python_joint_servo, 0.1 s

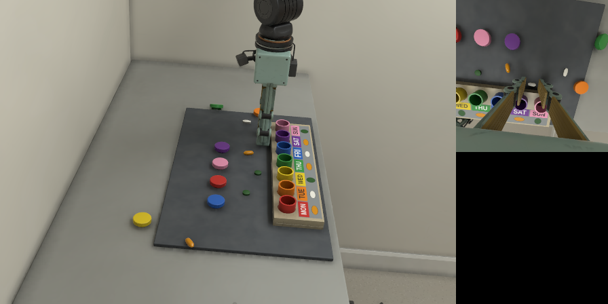R joints 15 41 110 0 28 -47, 730 -186 37, 0 0 -100, 54 -84 0, 37. Torso joints 144. Base. Camera 103 904 766, 47 -70 -54, -80 -59 7
arm.servo_j([0.260, 0.724, 1.927, -0.002, 0.492, -0.827])
arm.gripper.move(0.037)
torso.move(0.144)
base.move(0.000, 0.000, 0.000)

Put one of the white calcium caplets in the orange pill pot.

arm.servo_j([0.260, 0.727, 1.929, -0.003, 0.485, -0.825])
